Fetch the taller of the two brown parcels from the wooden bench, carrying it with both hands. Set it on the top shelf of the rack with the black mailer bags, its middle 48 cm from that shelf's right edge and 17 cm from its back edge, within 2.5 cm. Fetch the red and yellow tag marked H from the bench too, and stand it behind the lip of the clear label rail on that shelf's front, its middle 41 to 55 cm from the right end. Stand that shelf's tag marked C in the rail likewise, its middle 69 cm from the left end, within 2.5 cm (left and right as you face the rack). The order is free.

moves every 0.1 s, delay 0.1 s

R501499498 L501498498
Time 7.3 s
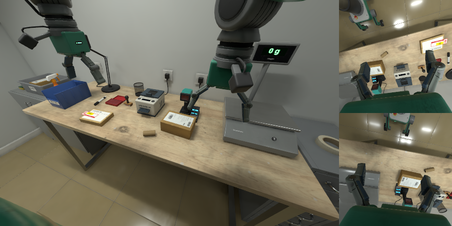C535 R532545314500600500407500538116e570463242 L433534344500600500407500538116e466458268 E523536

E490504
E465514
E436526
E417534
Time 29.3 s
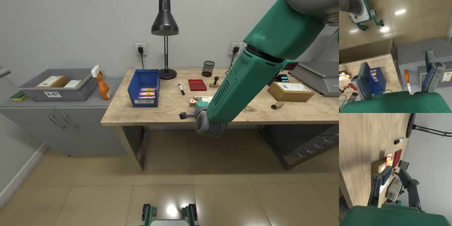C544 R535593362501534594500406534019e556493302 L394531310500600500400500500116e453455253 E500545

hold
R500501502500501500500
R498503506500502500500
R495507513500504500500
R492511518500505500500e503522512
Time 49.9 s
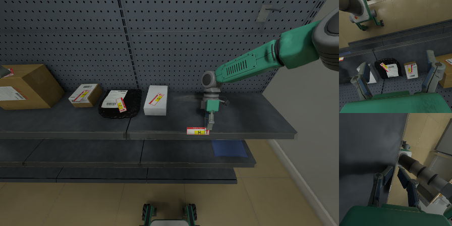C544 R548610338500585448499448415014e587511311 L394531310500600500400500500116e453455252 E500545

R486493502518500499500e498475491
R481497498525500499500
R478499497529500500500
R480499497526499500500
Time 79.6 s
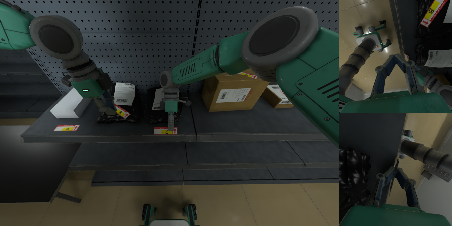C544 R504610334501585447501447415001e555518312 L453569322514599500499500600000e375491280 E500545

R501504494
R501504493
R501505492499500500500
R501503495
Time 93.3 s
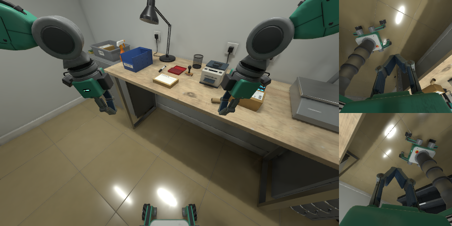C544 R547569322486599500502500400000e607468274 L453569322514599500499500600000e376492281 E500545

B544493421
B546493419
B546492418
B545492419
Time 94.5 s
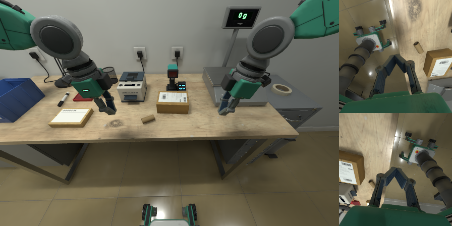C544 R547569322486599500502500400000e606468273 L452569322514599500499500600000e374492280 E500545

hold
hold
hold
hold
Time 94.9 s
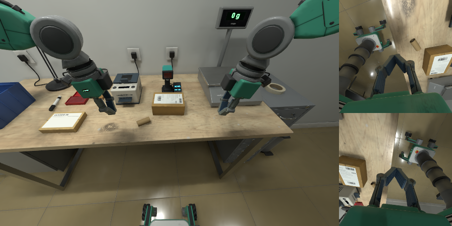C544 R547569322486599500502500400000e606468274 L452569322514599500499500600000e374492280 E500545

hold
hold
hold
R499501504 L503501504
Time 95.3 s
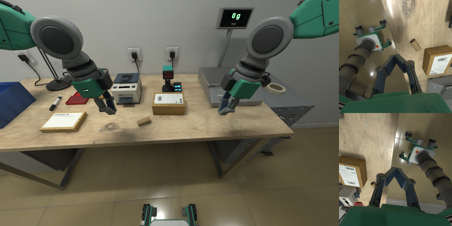C544 R547569322486599500502500400000e606468274 L452569322514599500499500600000e375492280 E500545

R496504512 L505504512
R493509524 L509508524
R490512533 L513512533
R487515541 L516516541
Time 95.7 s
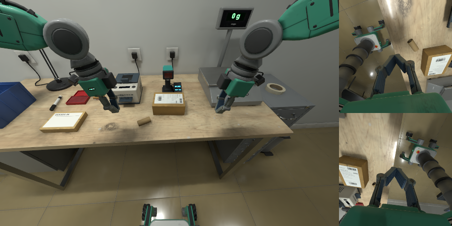C544 R545571328486599500502500400000e604470279 L454571327514599500499500600000e378492284 E500545

R485517547 L518518546e530518532
R485519549501501500500 L519518549501501500500e532522533
R485519550 L519519550e534524531
R484518550501501501500 L519519550e537525529
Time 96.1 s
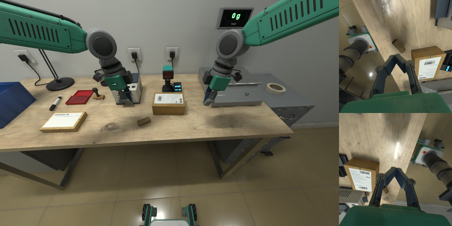C544 R539579346487599499501499400000e595480292 L461579346514599499499501600000e390499296 E500545

R484518548 L519518548e538528527
R486516543 L518515543e536527523
R488513537 L515513537
R491509527 L510509526
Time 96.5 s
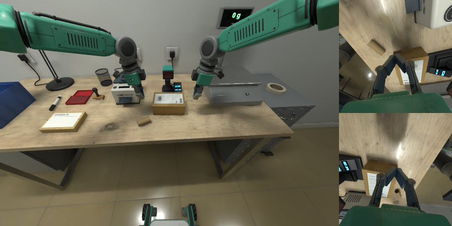C544 R532588368486599499501499400000e583498306 L469588368514599499500501600000e408511308 E500545

R494505517 L507505516
R497501507 L503501507
hold
L500498499
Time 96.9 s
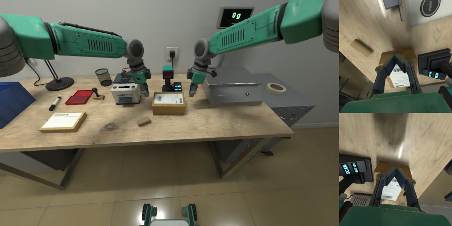C544 R529590375486599499501499400000e579502308 L472590374514599499500501600000e412514310 E500545

hold
hold
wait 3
L499498498
hold
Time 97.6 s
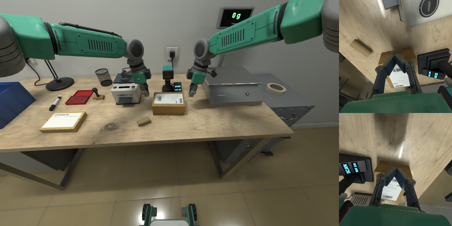C544 R529590375486599500500500400000e580502308 L472590375514599500499500600000e412514310 E500545

hold
hold
R499503498 L501503498
R497508498 L502509498
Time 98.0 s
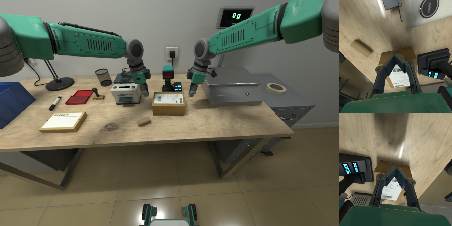C544 R529590375486599500500500400000e580502308 L472590375514599500499500600000e412514310 E500545

R496516498 L504517497
R495521499 L505521498
R494521498 L507521498
R493516498 L508516498
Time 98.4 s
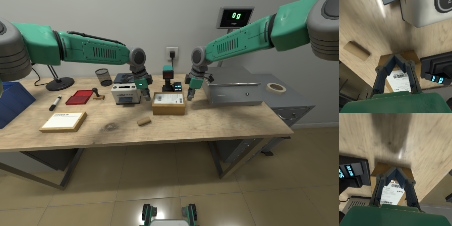C544 R527598375486599500501500400000e578506310 L473598374514599500499500600000e413517311 E500545

R494508499501500499500 L507509498
R496503499 L505502498
L503500498
R499499498
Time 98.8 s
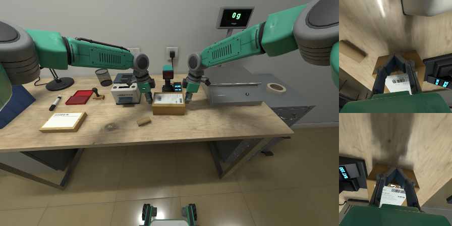C544 R525602374487599500500500400000e575508311 L476602374514599500499500600000e416519312 E500545

hold
L500498499
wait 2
R500498499
R498498499 L503498499
R495498499 L505498499
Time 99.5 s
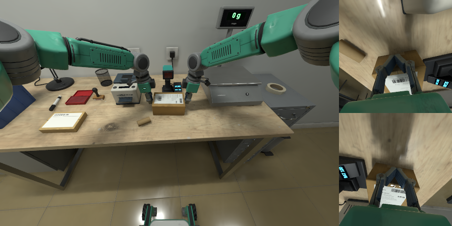C544 R525602374487599500501500400000e575508311 L476602374514599500499500600000e416519312 E500545

R494498498 L507499498
R492499498500500501500 L508499498
hold
L508499498
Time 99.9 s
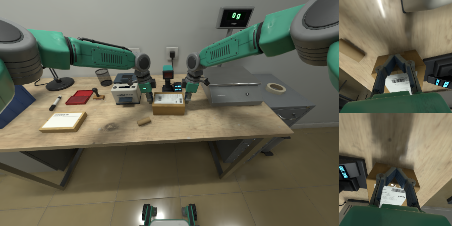C544 R524602375488599500500500400000e574509311 L477602374513599500499500600000e418519312 E500545

hold
hold
R492497498 L508497498
R492494498 L508494498
R492488498 L508488498
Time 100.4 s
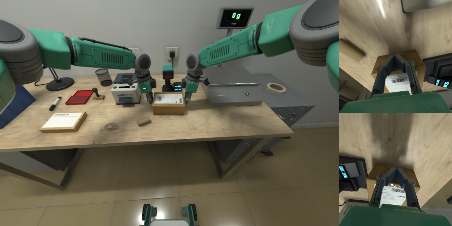C544 R524602375488599500500500400000e573509311 L476602374512599500499500600000e418519312 E500545

R492480497 L509480497
R492474494 L509474494
R492472489 L509470490
R492471482 L508470482
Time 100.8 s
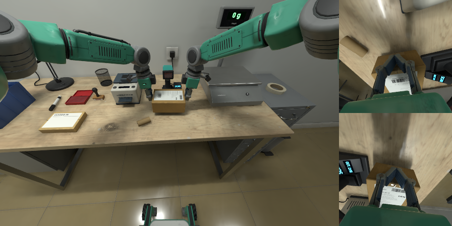C544 R524595374488599500500500400000e574505309 L477595373512599500499500600000e417516311 E500545

R492473473 L508472473
R492475464 L508474464
R492476457 L508476458
R493477454 L508477454
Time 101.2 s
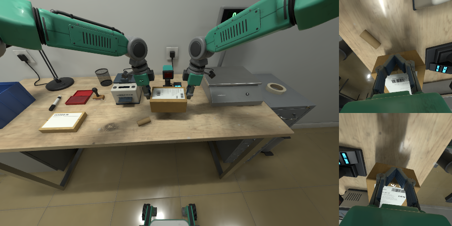C544 R524586363488599501500501400000e577493304 L477586362512599500499500600000e412506307 E500545

R493478452 L508477452
R493480455 L508478454
R493481460 L508481460
R493485468 L508485469
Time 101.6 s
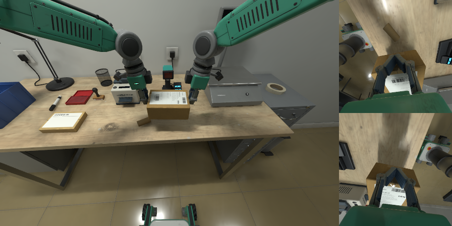C544 R524577343488599501500501400000e582477292 L477578343512599500499500600000e405492299 E500545

R493489478 L508488478
R492492487 L507491486
hold
R493496497
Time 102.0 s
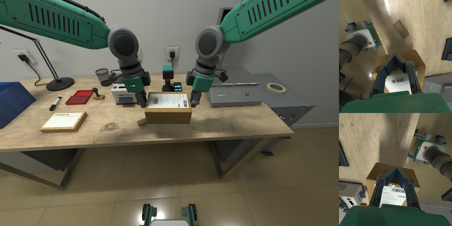C544 R524575338488599500500500400000e582474289 L477575337512599500499500600000e403489296 E500545

hold
hold
R493497498 L508496498 B498501496
B490506486
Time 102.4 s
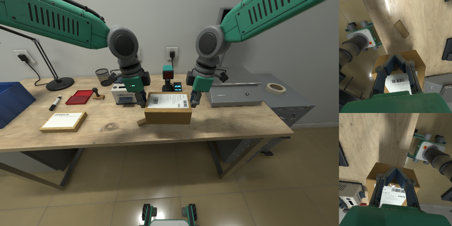C544 R524575337488599500500500400000e583474289 L477575337512599500499500600000e403489296 E500545

B480512472
B470519458
B461525445
B454530435
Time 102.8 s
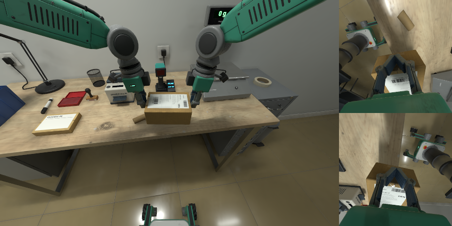C544 R524575337488599500500500400000e581473292 L476575337511599499499501600000e401488295 E500545

B449533428
B448534425
B448534425
B450532429
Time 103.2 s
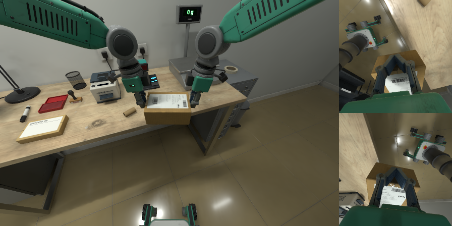C544 R524575337488599500500500400000e581473294 L476575337512599500499500600000e401489296 E500545

B454528435
B462524445
B470518457
B480512472
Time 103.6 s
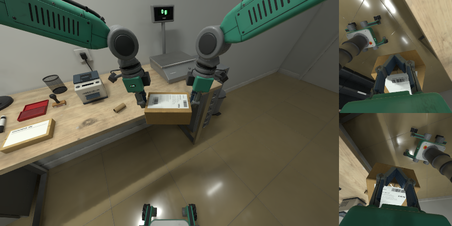C544 R524575338488599500500500400000e582474293 L477575337512599500499500600000e403489297 E500545

B490505486
B493501490
B484500482
B471501467
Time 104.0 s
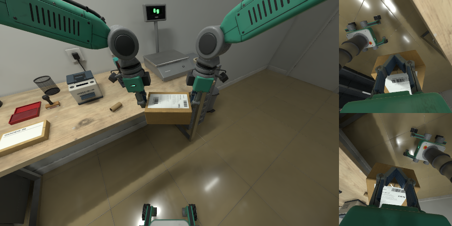C544 R525575337489599499500499400000e584473287 L477576337512599499499501600000e405489295 E500545

B458502452
B448503440
B440504432
B436504427
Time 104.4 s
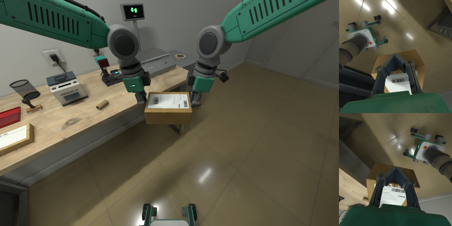C544 R524575337488599500500500400000e582473288 L477575337512599500499501600000e403488296 E500545

B434504425
B436504426
B441504431
B449503440
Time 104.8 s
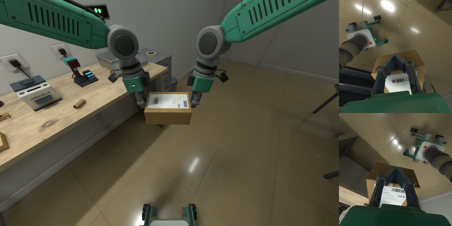C544 R524575337488599500500500400000e580473294 L476575337511599500499500600000e400489297 E500545

B458502452
B470501466
B484500481
hold
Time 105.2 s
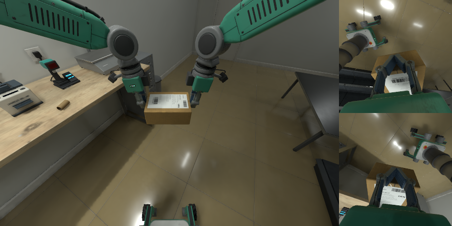C544 R524575338488599500500500400000e582474290 L476575337512599500499500600000e403489297 E500545

hold
hold
hold
hold
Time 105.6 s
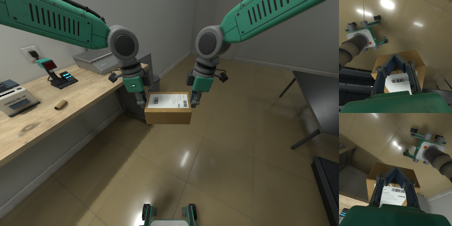C544 R524575337488599500500500400000e583474289 L477575337512599499499501600000e403489296 E500545

hold
hold
B499500499
B495497492
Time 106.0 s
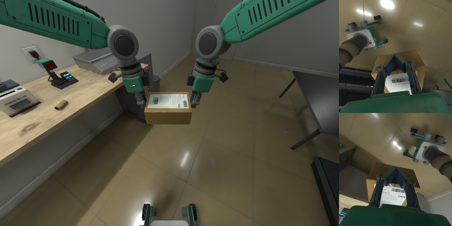C544 R524575337488599500500500400000e583473289 L477575337512599500499501600000e403489296 E500545

B486493480
B476488466
B466483452
B457479440
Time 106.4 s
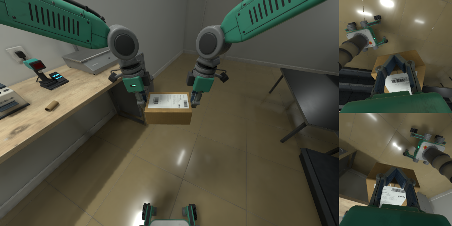C544 R525575337489599500500500400000e585473288 L478575337513599499499501600000e406488295 E500545

B451477432
B447476426
B446475424
B446476425
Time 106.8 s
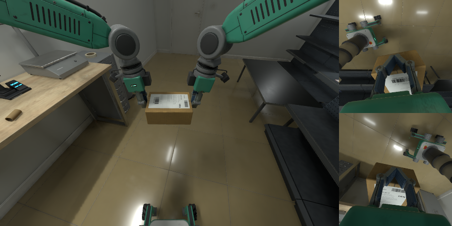C544 R525575337488599500500500400000e583473288 L477575337511599499499501600000e403488296 E500545

B449478429
B454480436
B462482446
B471486458
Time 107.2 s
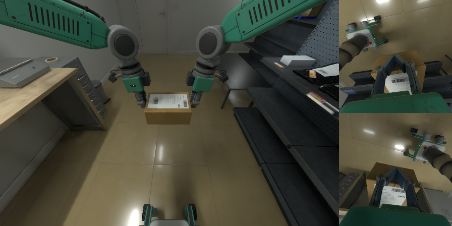C544 R524575337488599500500500400000e579474293 L476575337511599500499500600000e399489296 E500545

B481490472
B491495486
B495494490
B492487481
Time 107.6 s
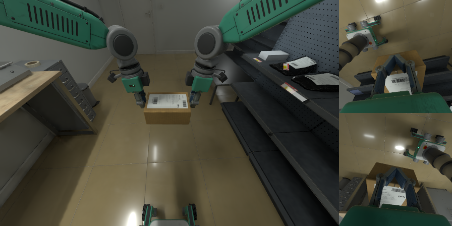C544 R523575338488599500500500400000e580474290 L476575337511599500499500600000e401489296 E500545

B485475467
B478465453
B471457441
B466452432
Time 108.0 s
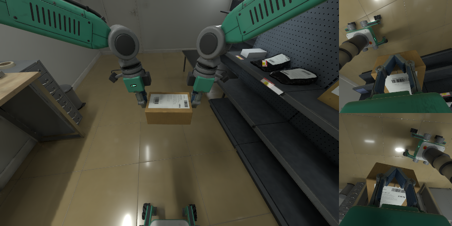C544 R526575337489599500500500400000e583473291 L479575337513599499499501600000e404488295 E500545

B464449427
B463449425
B463451426
B466455431
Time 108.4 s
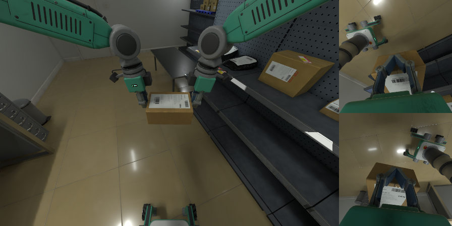C544 R525575337488599500500500400000e582473288 L477575337511599499499501600000e403488296 E500545

B471461440
B477468452
B483476465
B491486480
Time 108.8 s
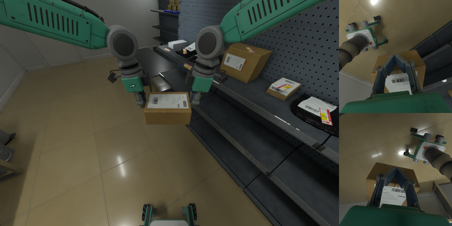C544 R523575337488599500500500400000e577473291 L476575337511599500499500600000e398489296 E500545

hold
hold
hold
hold
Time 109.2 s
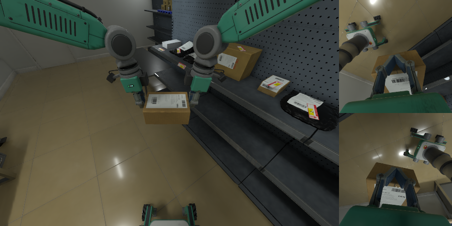C544 R523575337488599500500500400000e580474289 L475575337512599500499501600000e401489295 E500545

hold
hold
hold
hold
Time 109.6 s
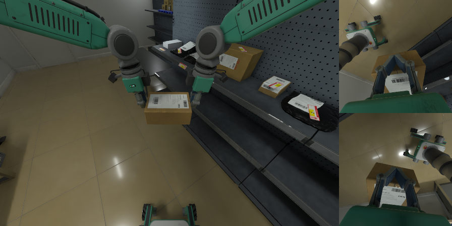C544 R524575337488599500500500400000e583473289 L477575337512599500499500600000e403489296 E500545

hold
hold
B500499499
B500493492
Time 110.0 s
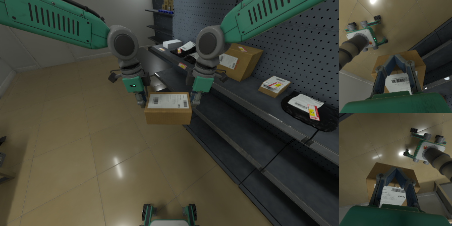C544 R524575337488599500500500400000e582473289 L477575337512599500499501600000e403489296 E500545

B500483480
B500470465
B499457451
B498447439
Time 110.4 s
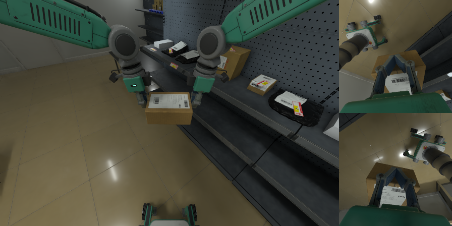C544 R527575337490599500500500400000e589473288 L479575337513599500499501600000e409488296 E500545

B498441431
B497438426
B497437424
B497439426
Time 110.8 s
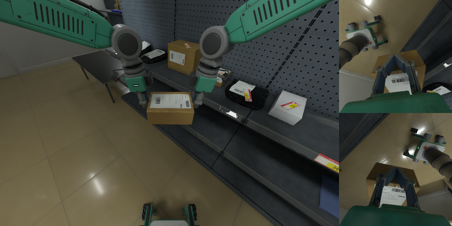C544 R526575337488599500500500400000e580473290 L479575337511599499499501600000e401488293 E500545

B497444431
B497451439
B498459450
B500470464
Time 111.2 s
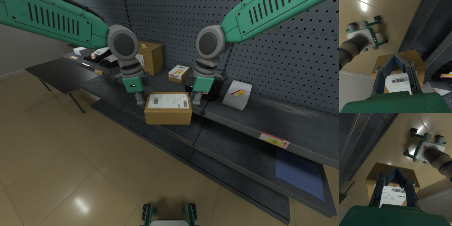C544 R524575337488599500500500400000e577473290 L476575337511599499499501600000e398488294 E500545

B500483479
B501492489
B505490487
B511480475
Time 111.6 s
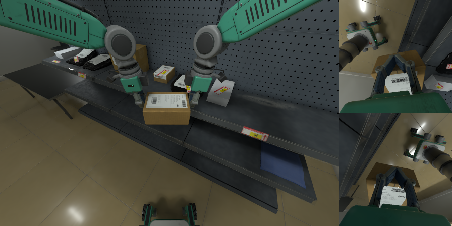C544 R522575337488599500500500400000e578473289 L475575337512599500499500600000e399489295 E500545

B516466460
B520455447
B524446437
B526441430
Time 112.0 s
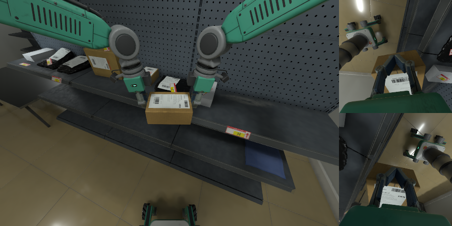C544 R527575337489599500500500400000e588474288 L479575337513599499499501600000e409488296 E500545

B526440427
B526442426
B525446430
B523451436
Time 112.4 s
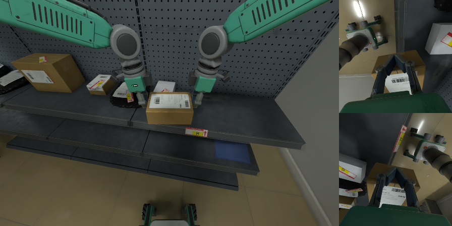C544 R525575337488599500500500400000e579473289 L478575337511599499499501600000e399488292 E500545

B519458446
B515468458
B510479473
B505490488
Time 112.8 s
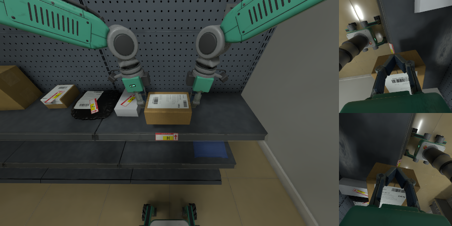C544 R523575337487599500500500400000e579473288 L475575337511599499499501600000e400488295 E500545

hold
hold
hold
hold
